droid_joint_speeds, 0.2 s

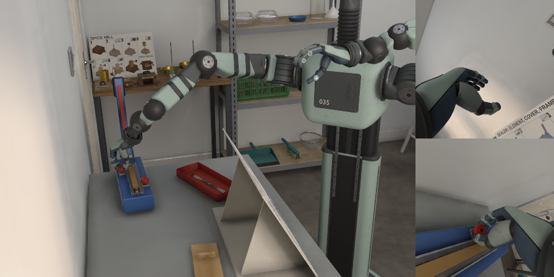R joints 111 36 11 56 55 -14 24, 509 -601 82, 0 0 -100, -4 -100 0, 19, tips 13 23 105, 20 54 105, 5 54 105, -9 36 47. L joints 154 45 63 137 23 30 -32, 434 2 452, 59 -50 -64, -49 41 -77, 49, tips 12 -8 104, 17 -70 105, 4 -70 105, -11 -71 102. Torso joints 740. Base. Camera 1567 433 755, -78 -50 -37, -53 85 -4

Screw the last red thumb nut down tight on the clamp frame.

[0.04, 0.02, -0.01, 0.06, -0.04, 0.05, -0.03, 0.94, -0.012, -0.056, 0.015, 0.004, 0.027, 0.008, 0.001, 0.025, 0.008, 0.006, -0.002, 0.003, 0.00, 0.00, 0.00, 0.00, 0.00, 0.00, 0.00, 0.39, 0.000, 0.000, 0.000, 0.000, 0.000, 0.000, 0.000, 0.000, 0.000, 0.000, 0.000, 0.000, 0.000, 0.000, 0.000, 0.00]
